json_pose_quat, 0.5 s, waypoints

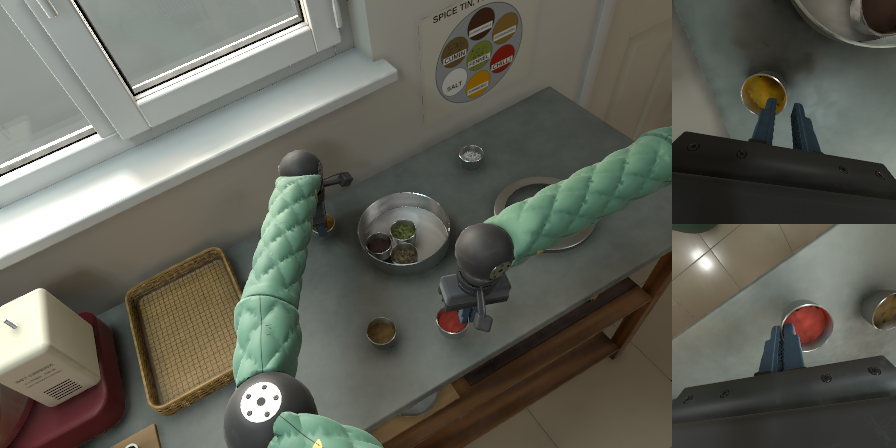R 652 157 896, 3 10 -99, 27 96 10, 4. L 1019 307 880, 9 -3 -100, -95 31 -10, 20. Camera 304 422 1744, 63 -13 -77, -42 -89 -19
{"right": {"position": [0.652, 0.157, 0.896], "rotation": [0.008, 0.139, 0.989, 0.051], "gripper": 0.004}, "left": {"position": [1.019, 0.307, 0.880], "rotation": [0.028, -0.586, 0.809, -0.040], "gripper": 0.020}}

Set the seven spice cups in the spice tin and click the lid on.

{"right": {"position": [0.759, 0.135, 0.920], "rotation": [0.008, 0.159, 0.986, 0.049], "gripper": 0.000}}
